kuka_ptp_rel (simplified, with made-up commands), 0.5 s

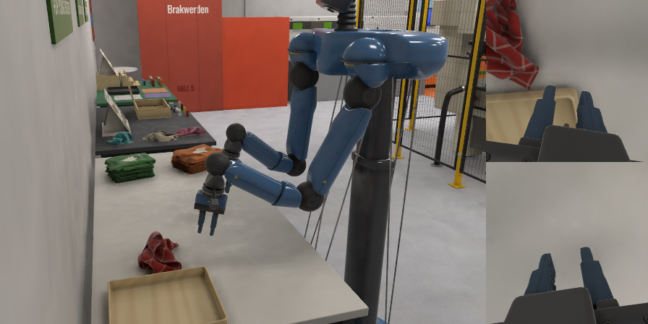R joints -12 -1 129 -3 -114 -80, 437 -153 155, 26 0 -97, 97 0 26, 32. L joints -7 19 101 2 -110 -103, 564 146 142, 17 -6 -98, -91 36 -18, 28. Torso joints 702. Base. Camera 829 1440 800, -27 -91 -31, -96 29 0

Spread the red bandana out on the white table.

L: PTP_REL {A1 2.51, A2 15.15, A3 -33.31, A4 1.32, A5 13.51, A6 -17.04}
